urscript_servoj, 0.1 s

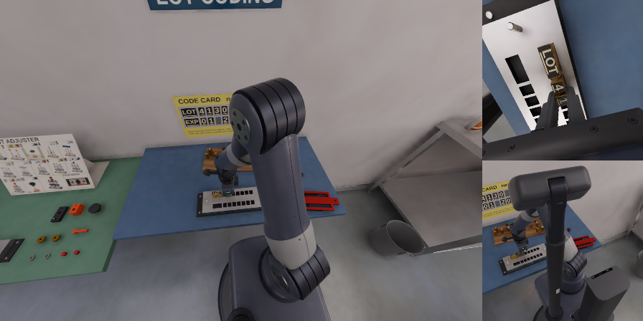R joints -26 36 109 2 35 -65, 381 164 46, 0 2 -100, 100 0 0, 15. Torso joints 542. Base. Head -6 50. Camera 17 146 713, 63 -7 -77, -11 -99 0
servoj([-0.4612, 0.6204, 1.9042, 0.0269, 0.6061, -1.1302])
rq_move(220)
set_torso([0.542])
set_base([0.000, 0.000, 0.0000])
set_head([-0.1088, 0.8795])

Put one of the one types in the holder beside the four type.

servoj([-0.4608, 0.6249, 1.9046, 0.0264, 0.6006, -1.1257])
rq_move(255)
set_base([0.000, 0.000, -0.0002])
